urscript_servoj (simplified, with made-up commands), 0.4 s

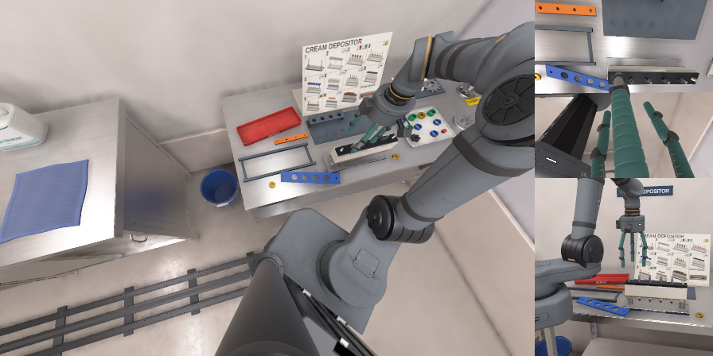R joints 4 -35 10 113 -18 67 -82, 470 145 218, 0 0 -100, 100 9 0, 84. Torso joints 738. Base. Camera -15 202 766, 29 21 -93, 59 -81 0
servoj([0.0663, -0.6107, 0.1727, 1.9787, -0.3119, 1.1635, -1.4377])
rq_move(87)
set_torso([0.738])
set_base([0.000, 0.000, 0.0000])

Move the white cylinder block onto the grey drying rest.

servoj([0.1327, -0.4773, 0.3220, 1.7841, -0.3364, 1.2118, -1.4308])
set_base([0.000, 0.000, -0.0001])
